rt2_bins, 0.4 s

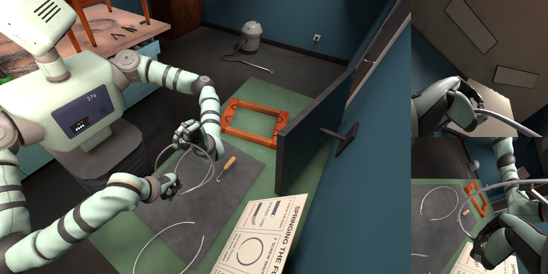R 502 -17 266, 30 10 -95, -5 100 8, 0, tips 15 32 91, 16 43 92, 5 38 52. L 517 -4 518, -6 -93 38, -9 -37 -92, 0, tips 14 -34 90, 17 -40 91, 5 -38 53. Base. Camera 720 -182 834, -37 54 -76, 82 58 1

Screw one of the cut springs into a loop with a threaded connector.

0 125 126 116 140 120 126 254 128 128 128 128 128 128 128 128 128 116 95 116 154 112 127 255 128 128 128 128 128 128 128 128 128 128 128 128
